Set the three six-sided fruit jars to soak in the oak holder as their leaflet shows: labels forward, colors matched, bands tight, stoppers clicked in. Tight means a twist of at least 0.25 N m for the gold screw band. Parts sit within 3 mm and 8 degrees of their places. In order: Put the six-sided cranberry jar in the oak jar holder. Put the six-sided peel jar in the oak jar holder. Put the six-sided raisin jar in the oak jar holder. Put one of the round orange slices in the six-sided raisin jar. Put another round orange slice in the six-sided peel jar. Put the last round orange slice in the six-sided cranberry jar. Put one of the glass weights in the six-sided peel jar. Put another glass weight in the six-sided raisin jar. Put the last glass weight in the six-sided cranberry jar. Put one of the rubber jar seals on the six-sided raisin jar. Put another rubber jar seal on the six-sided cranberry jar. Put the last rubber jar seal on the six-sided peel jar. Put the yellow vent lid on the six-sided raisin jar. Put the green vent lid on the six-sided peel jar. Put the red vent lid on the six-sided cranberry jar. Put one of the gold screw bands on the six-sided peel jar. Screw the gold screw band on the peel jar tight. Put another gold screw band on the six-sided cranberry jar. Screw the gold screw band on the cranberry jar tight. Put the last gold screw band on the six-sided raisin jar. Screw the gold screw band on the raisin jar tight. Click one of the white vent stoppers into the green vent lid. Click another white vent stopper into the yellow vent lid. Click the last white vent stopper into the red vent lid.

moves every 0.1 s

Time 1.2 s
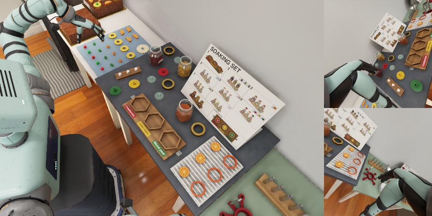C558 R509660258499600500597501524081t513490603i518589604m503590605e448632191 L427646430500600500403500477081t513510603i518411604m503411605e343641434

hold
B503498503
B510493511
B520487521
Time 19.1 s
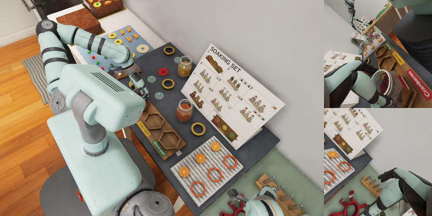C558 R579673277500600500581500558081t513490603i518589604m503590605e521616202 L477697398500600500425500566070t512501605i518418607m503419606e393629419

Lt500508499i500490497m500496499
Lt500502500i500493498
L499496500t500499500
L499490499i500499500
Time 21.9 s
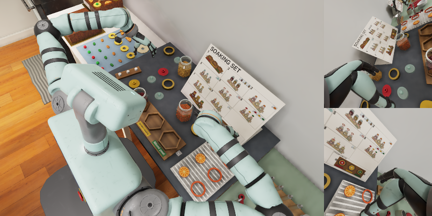C558 R560680334500600499598500520079t513493604i518584606m503586605e571638259 L483673439500600499400500509075t512505604i518417605m503417605e391628419

R473505543501510500500e491477566 L500497504501497499500
R474505543500511500500e483469563
R474504543501511500500e476468560
R474504543501511500500e467468557
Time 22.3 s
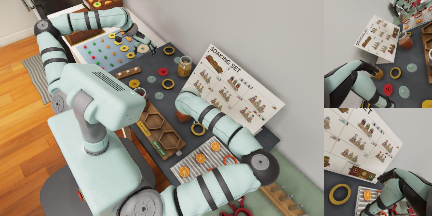C558 R548683354500600499600500503079t513493604i518584606m503586605e564625287 L483672440500600500400500507075t512505604i518417605m503417605e391628419

R475505542501511500500e461473555
R475505542502510501500e456478551
R476504541502510501500e453483546
R477504538501509501500e453490541
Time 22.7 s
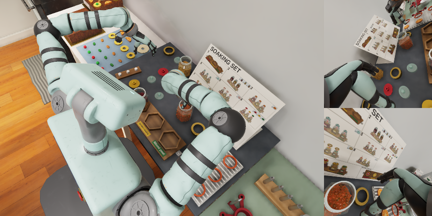C558 R538686372501600498599499487079t513493604i518584606m503586605e544614310 L483672440500600500400500507075t512505604i518417605m503417605e391628419

R481505531502507501500e461499533
R485506524502506501500e470505525
R491507515e482508517
R495507507501501500500e491508510
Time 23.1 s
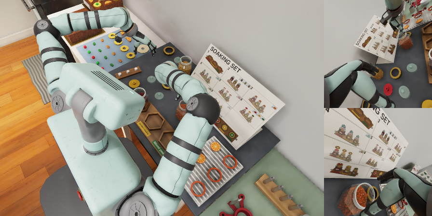C558 R533689382500600499598499479079t513493604i518584606m503586605e530615322 L483672440500600500400500507075t512505604i518417605m503417605e391628419

R498504501
L500498498
hold
hold
hold
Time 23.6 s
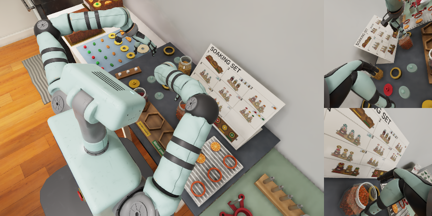C558 R532690383500600500598500479079t513493604i518584606m503586605e530616323 L483672440500600500400500507075t512505604i518417605m503417605e391628419

hold
R500498498 L500498498
L500498497
L500498497
R500498498
hold
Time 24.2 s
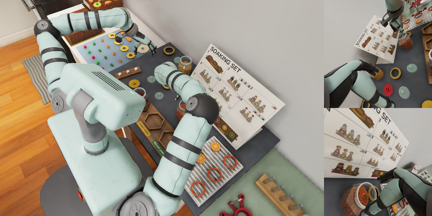C558 R532690382500600500598500479079t513493604i518584606m503586605e530615322 L483672440500600500400500507075t512505604i518417605m503417605e391628419

hold
R501506499
R501513499
R501515499
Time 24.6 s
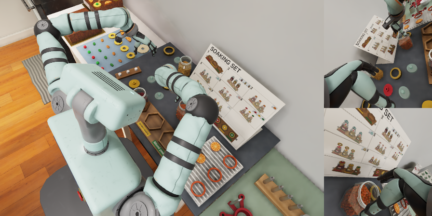C558 R533694383500600499598500479079t513493604i518584606m503586605e530617323 L483672440500600500400500507075t512505604i518417605m503417605e391628419

R501514499
R500511499
R499507498
R499503498
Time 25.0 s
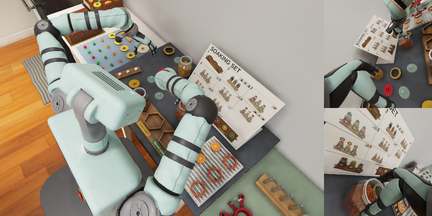C558 R533699383500600500598500479079t513493604i518584606m503586605e530620325 L483672440500600500400500507075t512505604i518417605m503417605e391628419

R500501498
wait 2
Rt500503500m500498500
Rt500505500i500498500m500496500
Rt500505500i500498500m500495500
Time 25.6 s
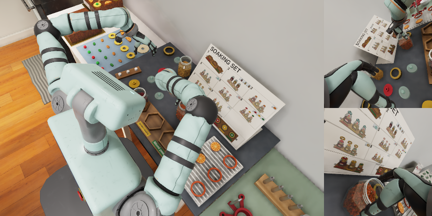C558 R533700383500600500598500479075t513496605i518584606m503584605e530621325 L483672440500600500400500507075t512505604i518417605m503417605e391628419

Rt500504500m500495500
Rt500504500i500502499m500495500
Rt500504500i500507498m500495500
Rt500504500m500495500
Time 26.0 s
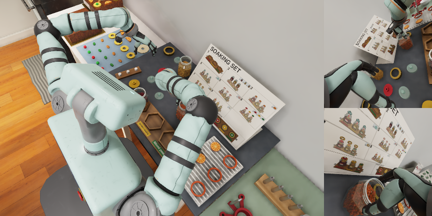C558 R533700383500600500598500479065t513502605i518582606m504577605e531621325 L483672440500600500400500507075t512505604i518417605m503417605e391628419

Rt500504500m500495500
Rt500504500m500495500
Rt500504500m500495500
Rt500504500i500499500m500499500
Rt500515500i500492502m500496500
Rt501525498i500486503m500492499
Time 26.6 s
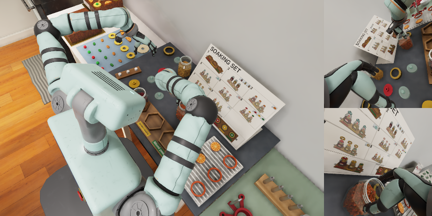C558 R533700383500600500598500479060t513505605i517581607m503574606e530621325 L483672440500600500400500507075t512505604i518417605m503417605e391628419

Rt501528496i500486502m500490498
R500498499m500488498
R501493498
R500486498i499489501
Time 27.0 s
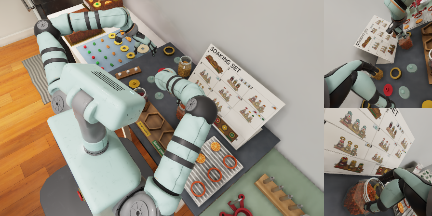C558 R533699383500600500598500479056t513507605i518578607m503574605e531620325 L483672440500600500400500507075t512505604i518417605m503417605e392628419

R499478497501498500500m501488498
R498472496501494500500
R497478494500489500500
R496489492500484500500
